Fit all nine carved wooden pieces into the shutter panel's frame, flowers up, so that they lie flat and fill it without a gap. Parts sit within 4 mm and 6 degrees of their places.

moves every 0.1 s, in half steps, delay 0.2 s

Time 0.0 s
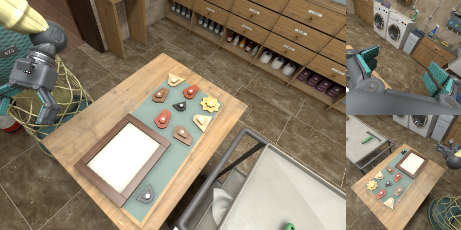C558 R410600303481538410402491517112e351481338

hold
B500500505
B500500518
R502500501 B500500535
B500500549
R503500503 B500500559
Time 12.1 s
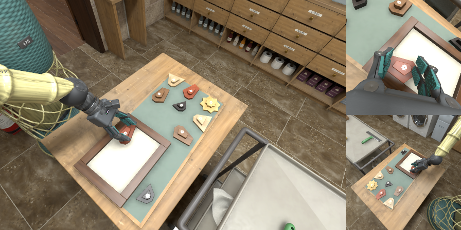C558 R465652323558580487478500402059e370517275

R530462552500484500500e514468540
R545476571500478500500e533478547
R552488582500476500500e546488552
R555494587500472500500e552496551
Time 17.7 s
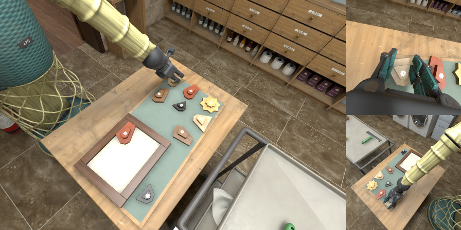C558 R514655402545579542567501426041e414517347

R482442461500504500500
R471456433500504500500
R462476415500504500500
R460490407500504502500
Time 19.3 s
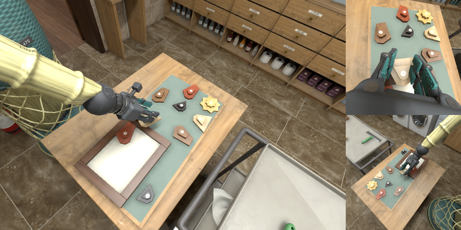C558 R484642333551579535555501417041e378503297

R483528459
R490526478
R496520493500502500500
R500510500
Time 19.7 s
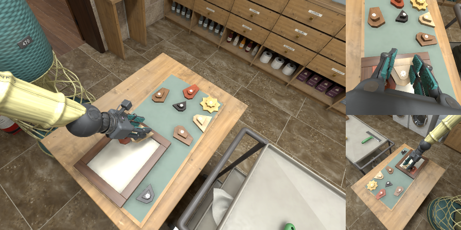C558 R479647321552579533554500416041e375507289

hold
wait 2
R500498502
hold
R501498504
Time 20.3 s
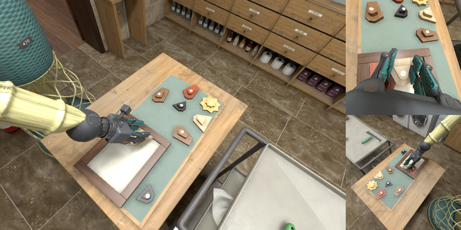C558 R479649321552579533553500415041e375508287

hold
hold
hold
R500502500
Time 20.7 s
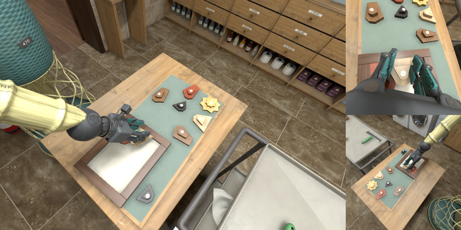C558 R479648321552579533553500415041e375508287

R500506500
R500510498
R500510498500500502500
R500510500
R500510502
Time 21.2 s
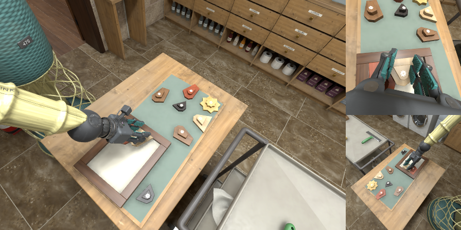C558 R479650321552579533553501415041e376509287

R500508500
R500506502
R501504504
R499502504
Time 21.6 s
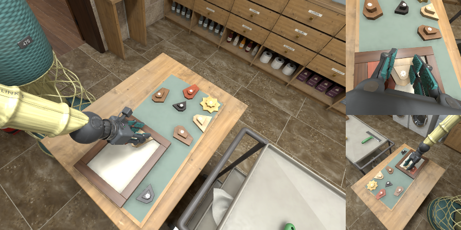C558 R479653321551579533553501415041e377511286

hold
R500500502
hold
hold
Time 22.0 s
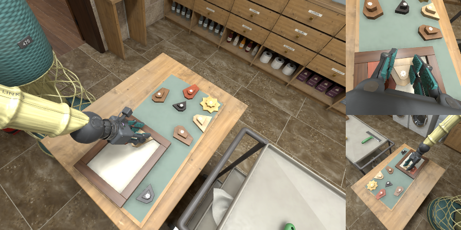C558 R479653321551579533553501415041e377511285

R500500502500500498510
hold
R500500502500500500500
hold
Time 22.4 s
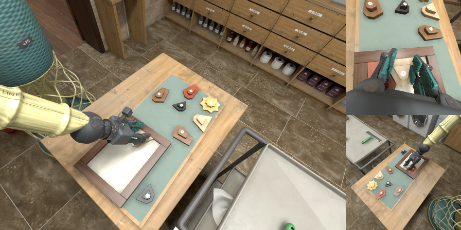C558 R479653321552579533553500415052e376512285

R500498502
R500498498
hold
hold
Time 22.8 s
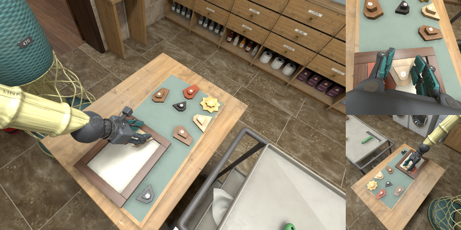C558 R479653321551579533553501415052e377511285

hold
R500482506500500500494
R502464516500498500500
R513460544500494500500
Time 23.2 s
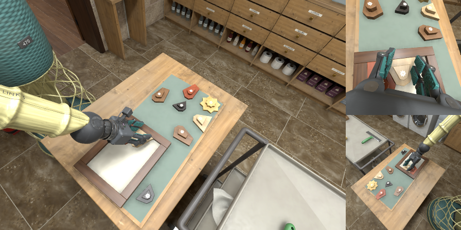C558 R479650322551579533553501416045e376510286

R522470573498490500500
R529484592498488500500
R532494601500486500500
R533498605500484500500
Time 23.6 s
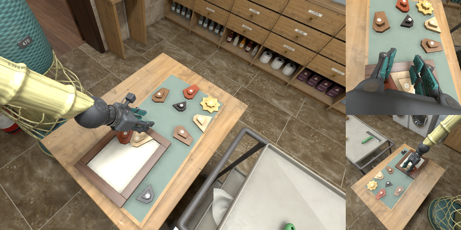C558 R484645338548579537560500420046e381504299

R533500605500484500500e548506558
R531502606500486500500e545510555
R531504599500486500500
R526508586500488500500
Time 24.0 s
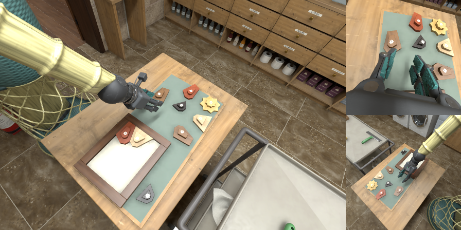C558 R491645358544580541568500426046e392505313

R522514569500490500500
R513520544
R508522523501498498500
R502514510501498498500
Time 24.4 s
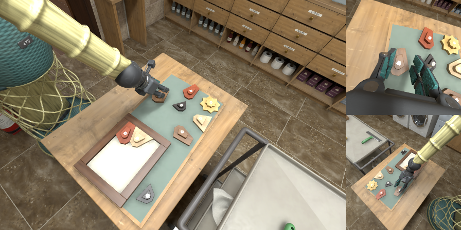C558 R496649374541580544573500432046e400507323

hold
hold
hold
hold
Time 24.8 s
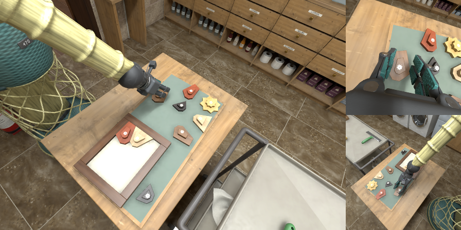C558 R496650375541579545573500432046e401510321

R500500498
R500500498
R497500497
hold
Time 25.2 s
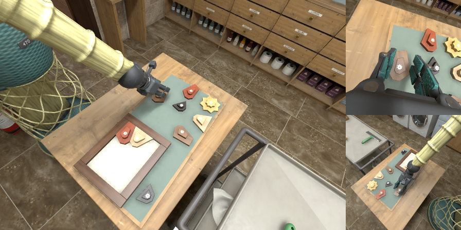C558 R496650375541579545573500432046e401510321

R500500500
hold
hold
R500502500
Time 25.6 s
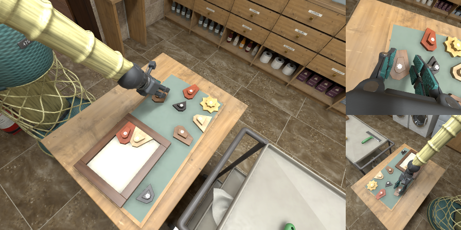C558 R496650374541579545573500432046e401510320

R500506502
R502510501
R503512503
R500512502
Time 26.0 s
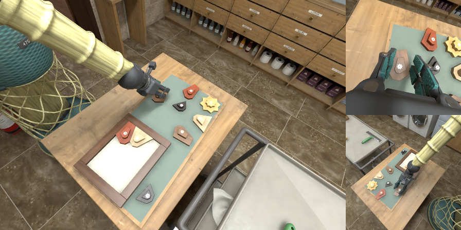C558 R496651375541579545573500432046e402511320

R498510500
R500510500
R500510502
R500508502
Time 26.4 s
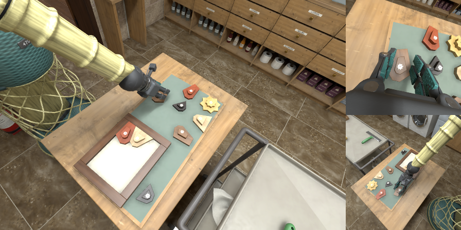C558 R496654375541579545573500432046e403513319

hold
hold
R500500500500500500460
R500500500500500500460
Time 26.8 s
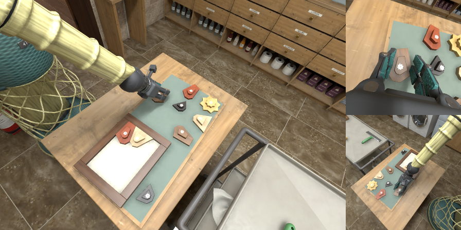C558 R496655375541579545573500432046e403514318

R500500500500500500460
R500502502500502500490
R500500502500502500490
R500500500500500500490
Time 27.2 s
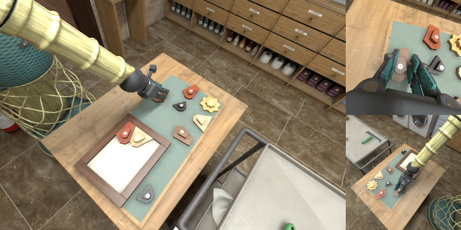C558 R496655375541579545573500432031e403514318

hold
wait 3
R498482500
R499464494
R496448474500504500500
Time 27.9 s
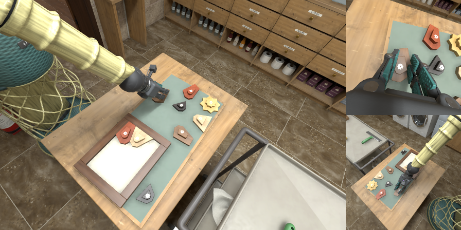C558 R496653374541579545573500432031e403513318

R490446453500506500500
R487458425500508500500
R487478406500510500500
R487492398500510502500
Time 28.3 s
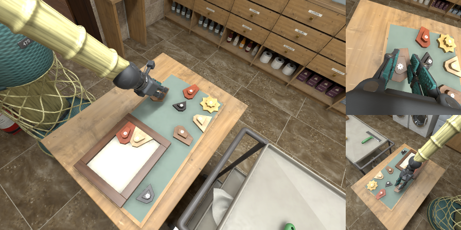C558 R494643364544579543570500429031e395504319

R486498394500510502500e467496453
R484500395500512500500
R482500395498514500500
R482500395498512500500
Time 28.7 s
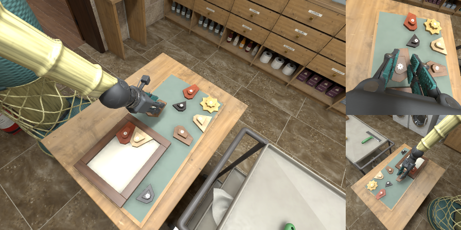C558 R491642339547579539563501422031e387503308

R485500399498512500500
R486504403500510500500
R487508408500508500500
R489516424500508500500
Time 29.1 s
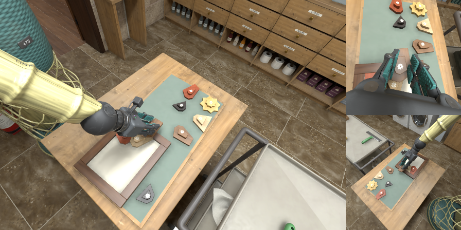C558 R487643316550579535557501418031e381504299

R491522449498506500500
R495524472498504500500
R499520490
R500512500
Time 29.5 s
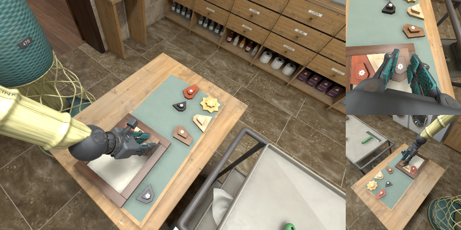C558 R485648306551580533553500416031e379507293

hold
hold
R500498500
R502500501
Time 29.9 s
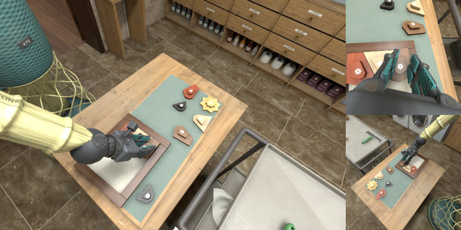C558 R485649306551580533553500415031e380508292

hold
R500504502
R500508502
R500510500
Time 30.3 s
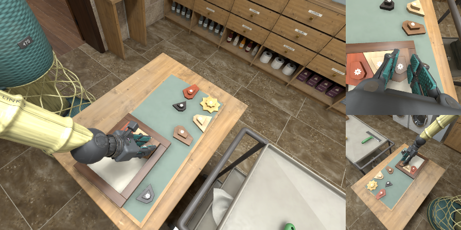C558 R485649306551580532553500415031e380509292

R500510500
R500510500
R500510502
R503508503
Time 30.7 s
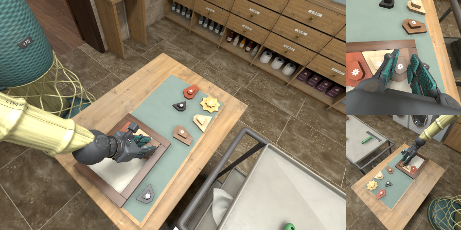C558 R486652306551580532553500415031e381510291

R505504503
hold
hold
R500500502500500500510
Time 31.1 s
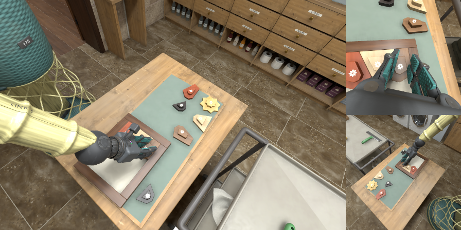C558 R486653307551580533553501416031e382511291

hold
hold
hold
R500498500
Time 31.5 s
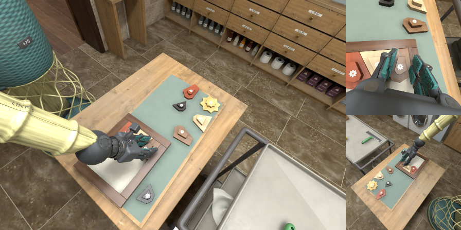C558 R486653307551580533554501416041e382511291

hold
hold
R500500500
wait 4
R499498502
hold
R501500504
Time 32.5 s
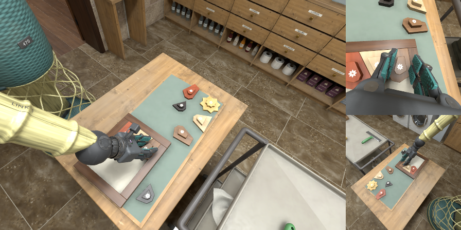C558 R486653307551580533553501416041e382511291

hold
hold
R503480503500498500506e494488508
R507462513500494500500e495476522
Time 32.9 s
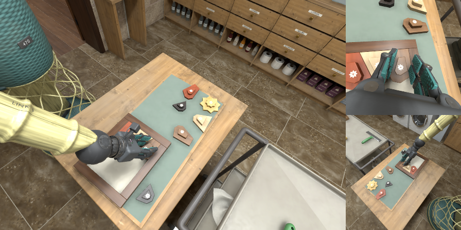C558 R486653307551580533553501416041e382511291

R522460538500486500500e515476542
R537472563500478500500e534488553
R549486580500472500500e547502556
R555494587500466498500e555516554
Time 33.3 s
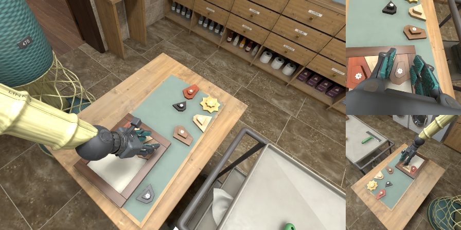C558 R491645315547580538562501421047e385507299

R556496589501464498500e558524549
R553498588502464500500e557528547
R551500588502462500500
R553500588501462498500
